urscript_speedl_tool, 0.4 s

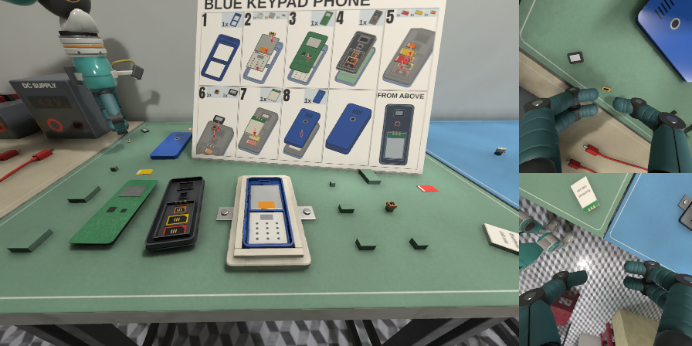R 377 84 41, 3 100 7, 85 -6 52, 46, tips 0 -32 130, 12 31 131, -12 31 131. L -315 162 404, 0 100 -1, 63 -1 -77, 18, tips 0 18 129, 12 -17 131, -12 -17 131. Base. Head 17 34. Camera 187, 0 56 83, 100 0 0

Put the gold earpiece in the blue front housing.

speedl(in_tool([0.000, 0.000, 0.000, 0.00, 0.00, 0.00]), a=5) # right
rq_move(162) # right
set_thumb([0.000, 0.000, 0.000]) # right
set_index([0.000, 0.000, 0.000]) # right
set_middle([0.000, 0.000, 0.000]) # right
speedl(in_tool([0.000, 0.000, 0.033, 0.00, 0.00, 0.00]), a=5) # left
rq_move(219) # left
set_thumb([0.000, 0.000, 0.000]) # left
set_index([0.000, 0.000, 0.000]) # left
set_middle([0.000, 0.000, 0.000]) # left
set_base([0.000, 0.000, 0.000])
set_head([0.00, 0.00])
